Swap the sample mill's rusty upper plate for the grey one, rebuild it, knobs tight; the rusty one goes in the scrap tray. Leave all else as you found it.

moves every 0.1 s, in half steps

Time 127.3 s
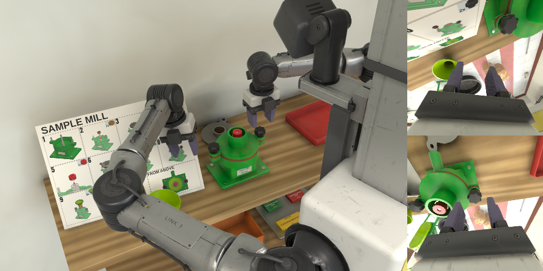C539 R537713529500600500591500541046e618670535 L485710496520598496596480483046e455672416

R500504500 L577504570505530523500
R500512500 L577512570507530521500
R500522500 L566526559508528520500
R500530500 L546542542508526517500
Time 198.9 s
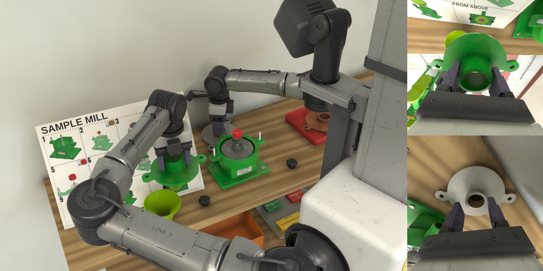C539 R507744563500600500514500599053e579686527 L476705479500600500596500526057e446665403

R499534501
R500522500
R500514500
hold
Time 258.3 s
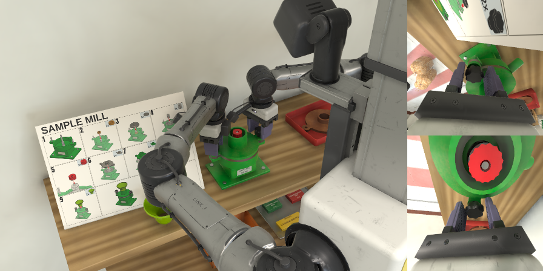C539 R537724529500600499432501574040e618678535 L502724512500600500530500595040e474675436

R500500500501500501460 L500500500500500500460
hold
hold
hold
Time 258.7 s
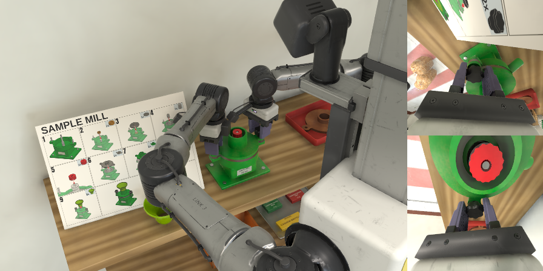C539 R537724529500600500432500573031e619678535 L502724512500600500530500595032e474675436

hold
hold
R500500500500508500500 L500500500500508500500
R500500500500544500500e499492501 L500500500500544500500
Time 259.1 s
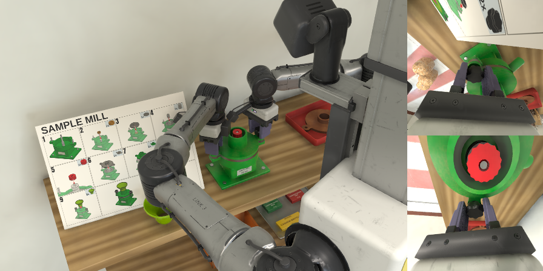C539 R537724529500600500437500578031e619678535 L502724512500600500536500593031e474675435

R500500500500582500500 L500500500500580500500
R500500500499600499500 L500500500500598500500e499494499
R500500500499602499500 L500500500500604500500
R500500500500602500500 L500500500500604500500
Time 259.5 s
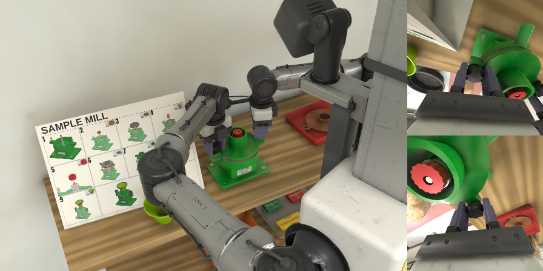C539 R537724529500600500505500600031e619677535 L502724512500600500589500545031e474675435

R500500500500602500500 L500500500500602500500e499496499
R500500500499604499500 L500500500500602500500
R500500500500604500500 L500500500500604500500
R500500500500602500500 L500500500500604500500e500494503
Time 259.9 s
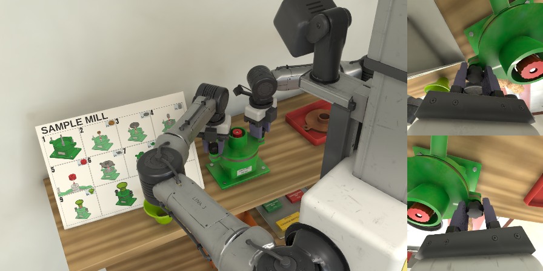C539 R537724529500600500573500568031e619679535 L502724512500600500596500471031e474674435

R500500500500602500500 L500500500500602500500
R500500500500604500500e500502500 L500500500500602500500
R500500500500604500500 L500500500500604500500
R500500500500602500500 L500500500500604500500
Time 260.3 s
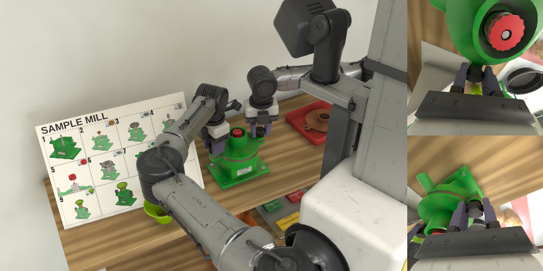C539 R537724529500600500600500498031e619680534 L502724512500600500548500412031e474674435

R499500499500596500500 L500500500500596500500e501494504
R500500500500560500500 L500500500500560500500
R500500500500522500500 L500500500500522500500
hold
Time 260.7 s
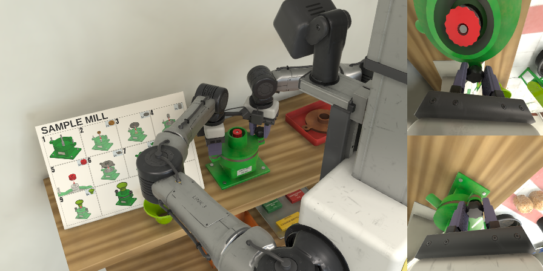C539 R537724529500600500593500463031e619682534 L502724512500600500514500401031e474673435

hold
R500500500500500500510 L500500500500500500510
R500500500500500500509 L500500500500500500509
hold
hold
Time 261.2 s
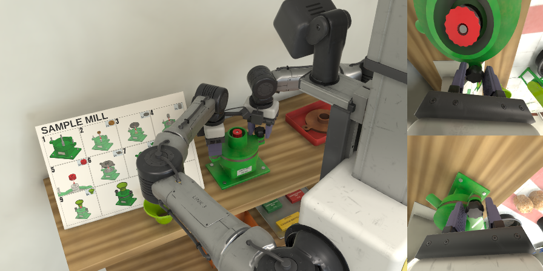C539 R537724529500600500593500462040e619682534 L502724512500600500514500401039e474673435

hold
hold
R500500500500492500500 L500498500500492500500
R500500500500456500500e501488501 L500498500500456500500
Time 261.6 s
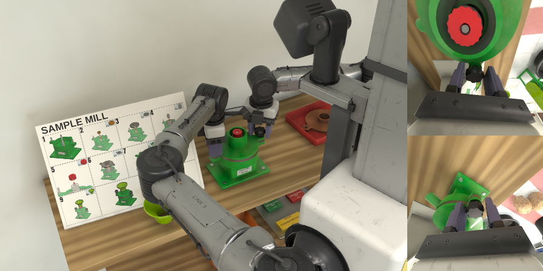C539 R537724529500600500595500468040e619682534 L502724512500600500520500402040e474673435

R500500500500418500500 L500500500500420500500
R499498501500402500500 L501502501500402500500
R500500500500398500500 L501502501500398500500
R500500500500398500500 L500500500500396500500e501502501
